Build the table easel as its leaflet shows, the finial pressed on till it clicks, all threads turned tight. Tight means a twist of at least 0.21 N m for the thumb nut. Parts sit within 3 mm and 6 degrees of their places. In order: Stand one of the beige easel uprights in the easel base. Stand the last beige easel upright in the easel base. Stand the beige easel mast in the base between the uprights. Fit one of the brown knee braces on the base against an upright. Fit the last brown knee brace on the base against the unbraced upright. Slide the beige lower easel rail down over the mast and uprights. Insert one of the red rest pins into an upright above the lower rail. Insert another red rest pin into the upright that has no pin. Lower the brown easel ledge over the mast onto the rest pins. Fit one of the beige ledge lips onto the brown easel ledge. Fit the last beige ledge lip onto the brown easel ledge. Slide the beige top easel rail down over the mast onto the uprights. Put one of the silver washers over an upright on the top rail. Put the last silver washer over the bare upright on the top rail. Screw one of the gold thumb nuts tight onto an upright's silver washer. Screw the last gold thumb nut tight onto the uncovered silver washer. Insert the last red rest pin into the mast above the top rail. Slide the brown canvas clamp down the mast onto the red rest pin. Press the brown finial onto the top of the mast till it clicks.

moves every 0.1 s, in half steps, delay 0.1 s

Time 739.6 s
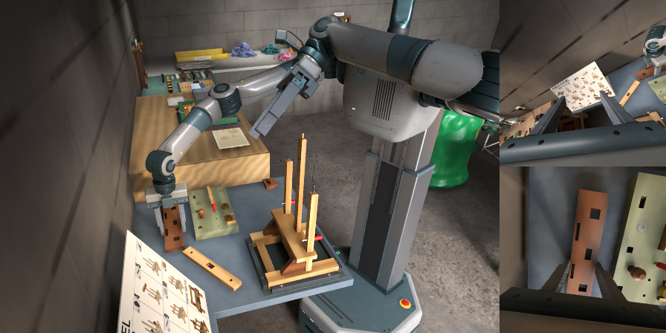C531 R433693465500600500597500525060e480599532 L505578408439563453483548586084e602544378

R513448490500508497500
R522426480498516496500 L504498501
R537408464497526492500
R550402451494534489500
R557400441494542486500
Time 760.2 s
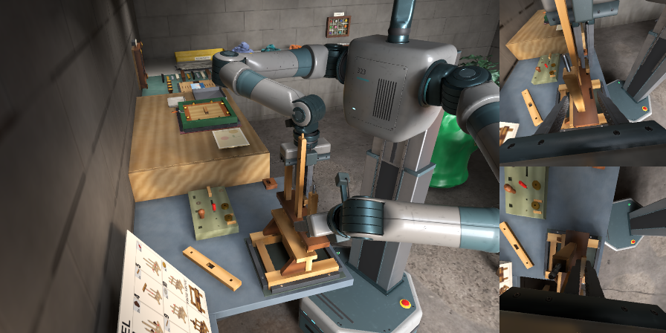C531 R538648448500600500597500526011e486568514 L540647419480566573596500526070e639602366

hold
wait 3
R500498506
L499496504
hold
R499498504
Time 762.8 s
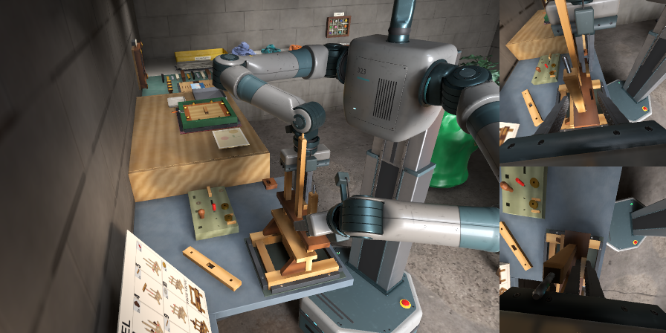C531 R538652448499600500597501526011e486570513 L540647419480566573596500526070e639602366

L508480433503490497500
R500496503 L515472406504484496500
R501486501 L521464385506480497500
R503472503 L528462375508478497500
R502450504 L535460373508478497500
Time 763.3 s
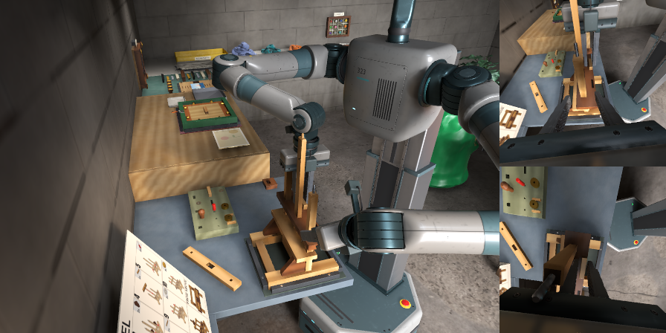C531 R538652448498600499597502526021e486570513 L543643401474564572593497536060e646599365

R500432508501498499500 L541462373507478498500e538476495
R503424525506496500500 L544472376503476500500e541476495
R508428547510492501500 L545486383497476500500
R516440579516486501500 L545512404487480502500
R518452609523480502500 L545534430477488503500
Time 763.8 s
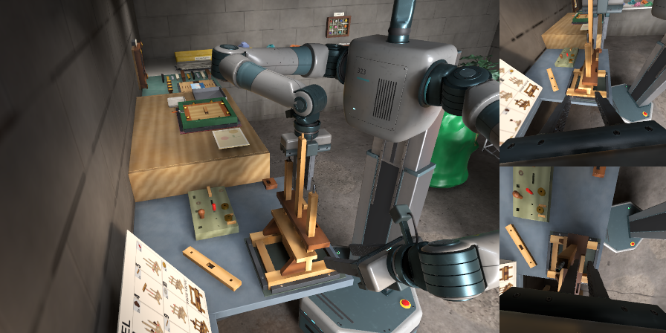C531 R539638453498600503596501528021e485560516 L551637375463562569586495551060e656595364

R518460631528476502500 L557538455475498503500
R516464643531474502500 L570522473478506506500
R510466645531472502500e492468531 L584484481492512509500
R505468646531470502500 L589448491503516508500
R497470642531468502500 L571424518511522505500
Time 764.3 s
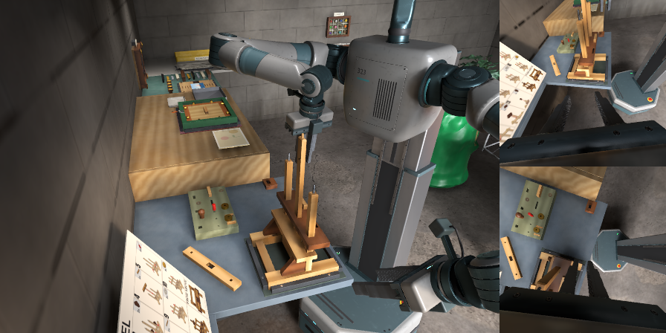C531 R542630479494598521589496545021e483553523 L565641366460568561586506550060e669592365

R490474637531466502500 L544420550513528501500
R479480624530464504500 L508438585510532496500
R466488608526460502500e494478533 L484460601504532493500
R455500582521458501500e495474531 L475480592500526492500
R446512554514456500540e494482533 L479492571498520493500
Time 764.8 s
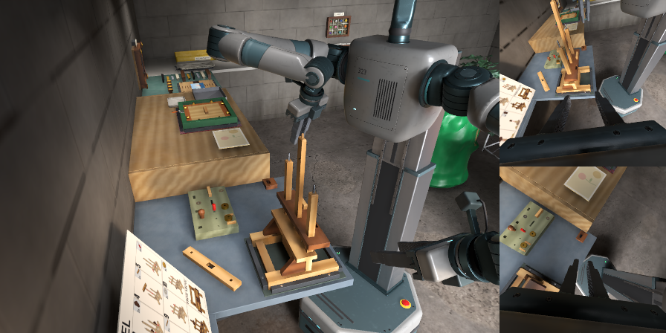C531 R538626505484592536575487565021e481549531 L570629378474564572595502532060e665590364

R437530520506454500540e495484531 L490496543
R428546489497454500536e489504531
R417560465492458500500e482526536
R411570451486462500500e477552539
R404578447483468500500e474562547
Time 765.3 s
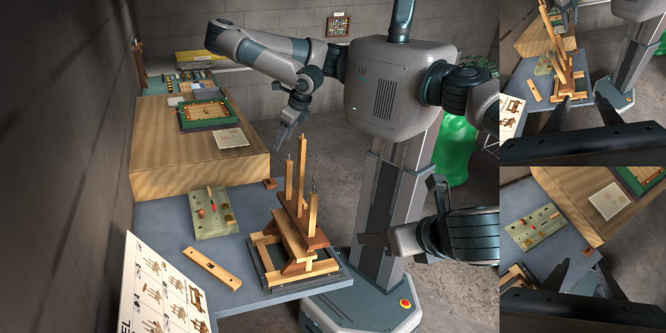C531 R523634505473591531551486585065e479551538 L568628385480565573597500526060e662591364

R400582451482472502500e474566553
R396582464482476502500e476562566
R393580478483478503500
R394576501483480500500e478568604
R396572525486480497500e482564623
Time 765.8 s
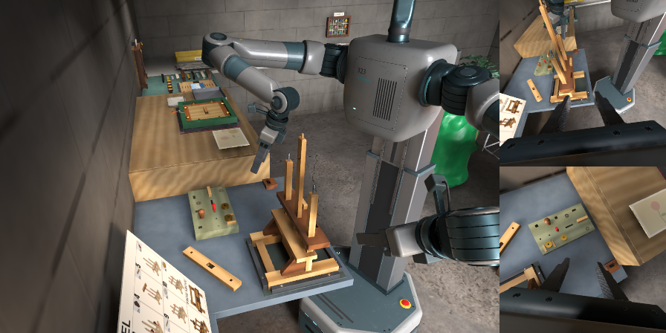C531 R502652496468594515534496594065e473563552 L568628385480565573597500526060e662591364

R405562550486478492500
R415552568487476488500
R431542575488472483500
R441534568490466482500
R442532549494460486500
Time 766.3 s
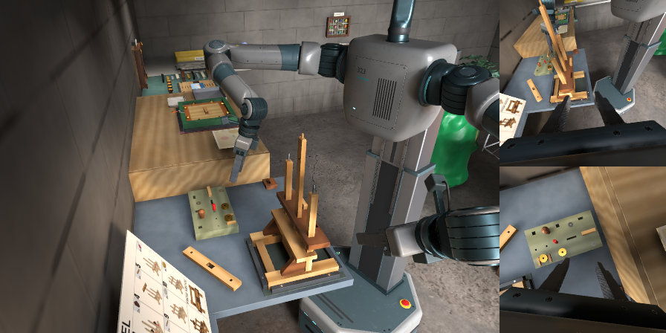C531 R483664507475597502517502599065e473572585 L568628385480565573597500526060e662590364

R437534531497458492500
R427538516500456500500
R420542506503456506500
R424542502504460510500
R435540501504468510500
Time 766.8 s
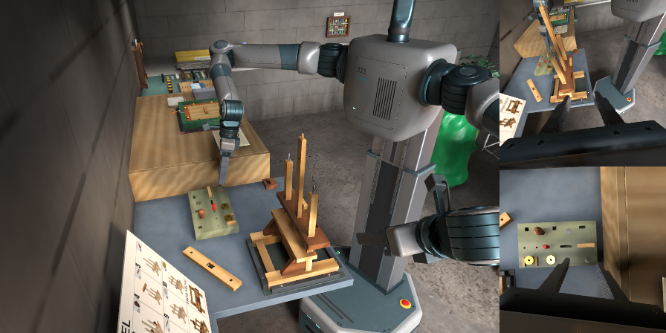C531 R469672512480598494486503599065e475575595 L568628385480565573597500526060e662590364

R456530502504478507500e495508487
R475520501e495502487
R489510500
hold
hold
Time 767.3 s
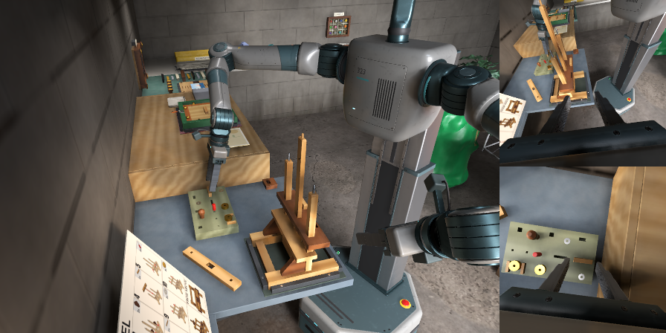C531 R461678512477597494474500596065e475576593 L568628385480565573597500526060e662591364

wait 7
R501500501
hold
hold
hold
R500502500
R499506501
R497516500
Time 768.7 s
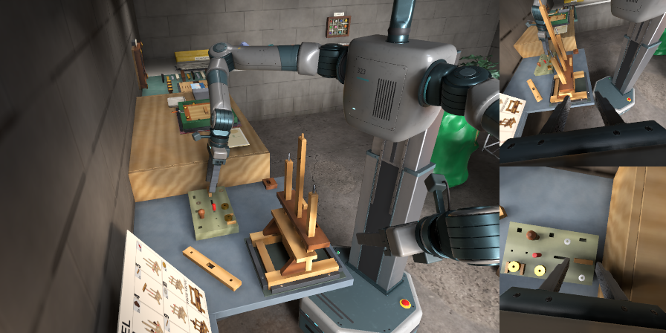C531 R461678512477597494474500596065e475576593 L568628385480565573597500526060e662591364

R496522502 L500498503499500499500
R496528502
R494528503
R494524503
R496516502
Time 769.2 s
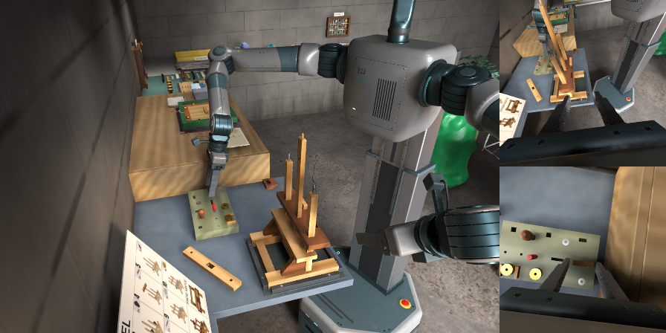C531 R459684512477597494474500597065e474579592 L568628385481566573597500526060e662591364

hold
hold
hold
R501498501499500501460
R501498501499500501460
R501498501500500500460
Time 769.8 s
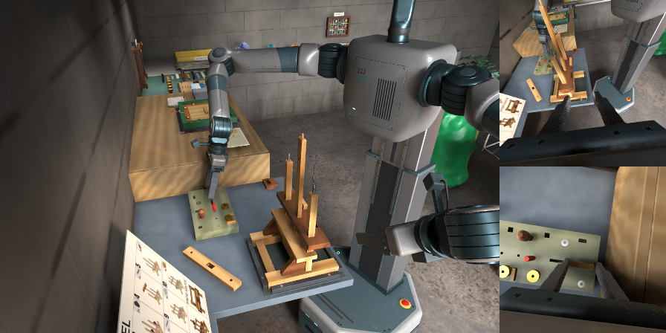C531 R459685512476597494474500597053e474580592 L568628385481566573597500526060e662591364

R501498501500500500490
R501498501500500500490
R501498501500500500490
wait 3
R501490501
R501480501
R503464500
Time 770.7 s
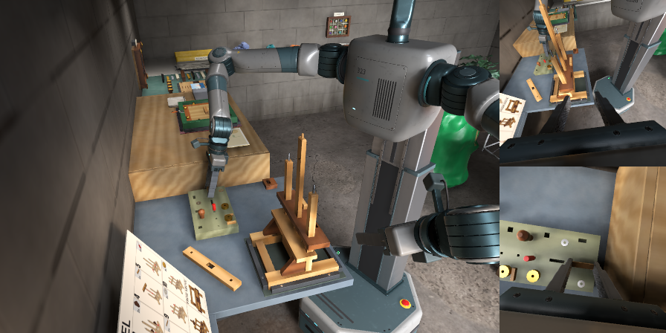C531 R459684512476597494474499597051e474579592 L568628385481566573597500526060e662591364

R506450497
R514438483499500499500
R526430467501498499500
R545428444504498496500e487458441
R561428425507496496500e485456414
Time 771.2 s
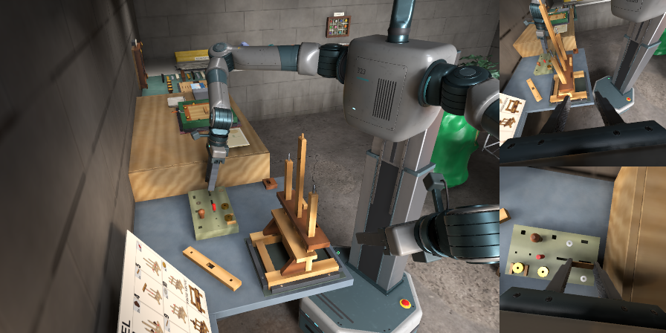C531 R463672507477597494473499596051e474574589 L568628385481566573597500526060e662590364

R573426415508496494500e485454397 Le496496499
R583426416510496496500e490456388
R589420424513496498500e496448383
R596420434516496498500
R602418445520496500500
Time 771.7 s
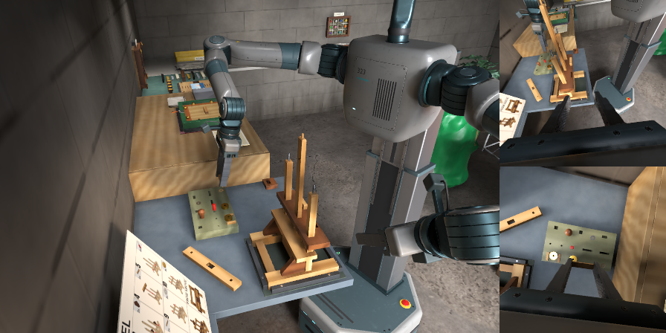C531 R478658491479598500471494595051e472563567 L568628385481566573597499526060e662590364

R604416455521496498500
R608416465523496497500
R608414474522496491500
R610412481519494483500
R607408486514492474500e524452446
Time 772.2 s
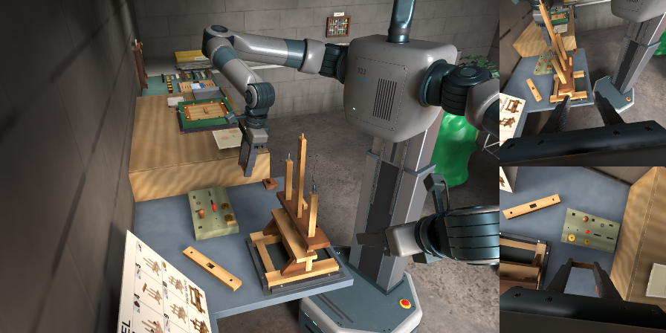C531 R500640482482597515468480592051e477551545 L568628385481566573597500526060e662590364

R606408488509496470500e519458466
R607408489504500470500e519460471
R613418483504504479500e526460453
R615432475504506490500e538456428
R617456459506508503500e554456397
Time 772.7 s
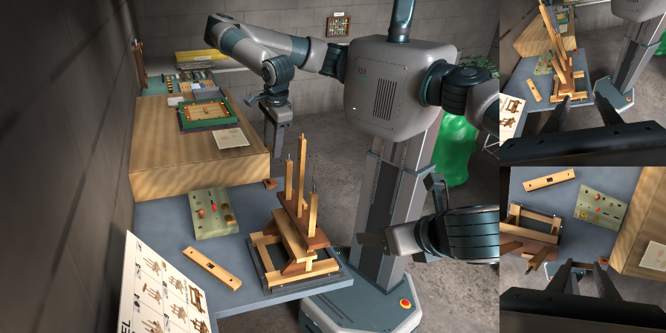C531 R523622479498598520463481591051e482541536 L568628385481566573597500526060e662590364

R613480442505510513500e567462375
R597508424499510518500e573476368
R579532409492508520500e575492372
R553552396485506519500e567510387
R531564386478504517500
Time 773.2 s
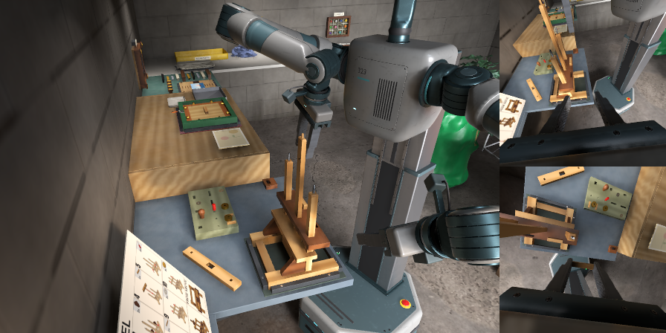C531 R544621464490597521471477593051e497536510 L568628385481566573597500526060e662590364

R514572378475502515500
R500576376471500513500
R492576376469500512500
R486574381469500512500
R485568403475500509500
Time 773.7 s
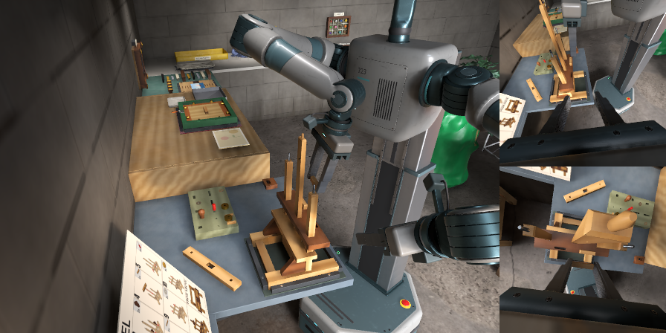C531 R546636438480598505474490596051e506545494 L568628385481566573597500526060e662590364

R486558428480500506500
R491542458487500505500
R494528480
R498514496496498502500
R499506501
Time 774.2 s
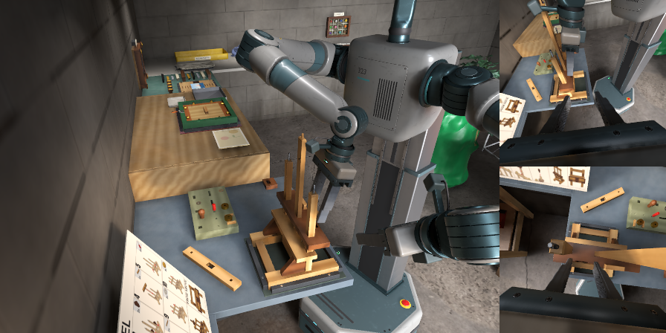C531 R544647426476597495475499597051e508551490 L568628385481566573597500526060e662590364

hold
hold
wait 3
R499498504
hold
hold
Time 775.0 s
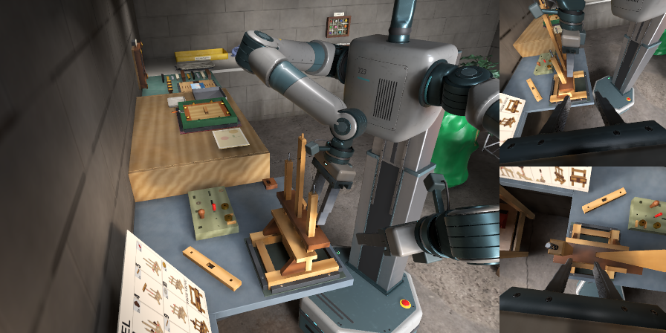C531 R544647426476597494474500597051e508551490 L568628385481566573597500526060e662590364

hold
R502498504
R502500504499500504500
R504502504497502506500
R504506504e513496490
R503508503
R500510503499500501500
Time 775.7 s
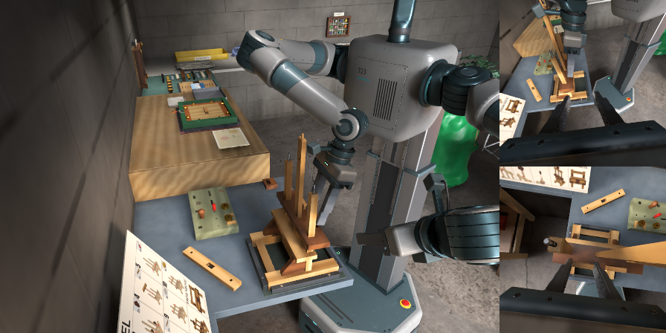C531 R544648426474596493475500597051e509550489 L568628385481566573597500526060e662590364

R499512504
R499514504
R500514503
R500512503
hold
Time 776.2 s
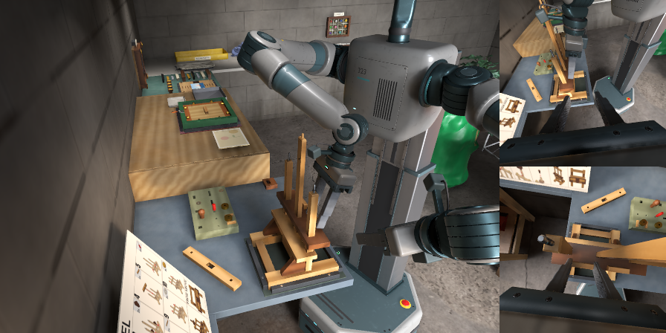C531 R544652426474596493475500597051e509552488 L568628385481566573597500526060e662590364

hold
hold
R500498503500500500510
hold
hold
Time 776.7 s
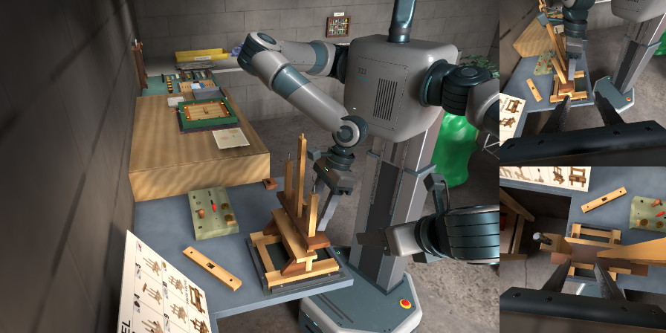C531 R544652426473596493475500597061e509552488 L568628385481566573597500526060e662590364

hold
R502494504
R504484504
R507472513
R509460528499506499500
R508454555498512496500
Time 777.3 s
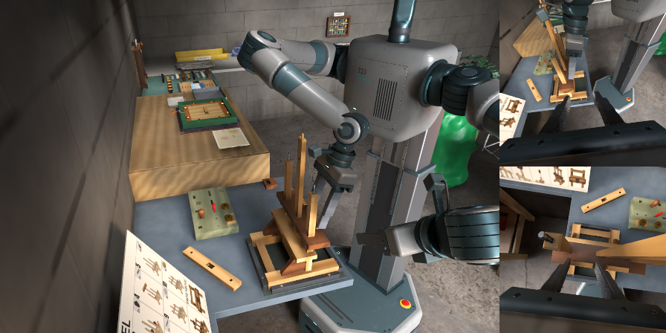C531 R545649427474596493475501597061e509550489 L568628385481566573597500526060e662590364

R503458586500520494500
R500468613500526492493
R496474629498530490500
R493478637498532490500
R490480640498534490500e445476586
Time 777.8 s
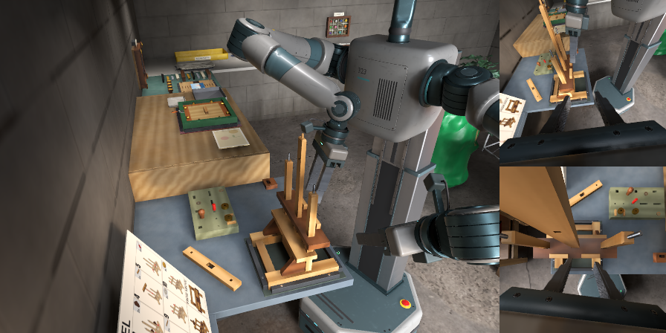C531 R545642449478597495493503600054e499543502 L568628385481566573597500526060e662590364

R482482638498534490500e446476595
R468482632500534489500
R448484621500534489500
R423486601500534489500
R404492574501536490500
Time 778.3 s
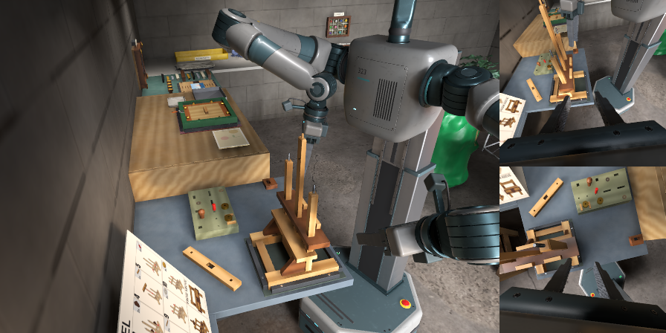C531 R536638474485599498517505598054e486540526 L568628385480566573596500526060e662590364

R388500542500534492500e452520620
R381508511500534492500e463526597
R381520483498534490500e472536567
R386532460498534490500e478544534
R394544443497534492500
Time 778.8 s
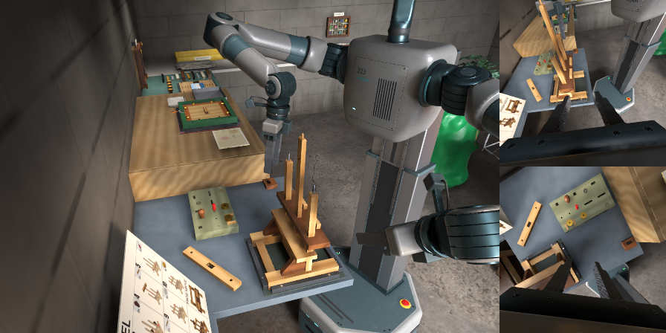C531 R512641476493600501542502591054e478546546 L568628385481566573596500526060e662590364

R402554431497532492500
R413560423497532492500
R420564415497530494500
R427568411497526494500
R431570407497518497500e514564419
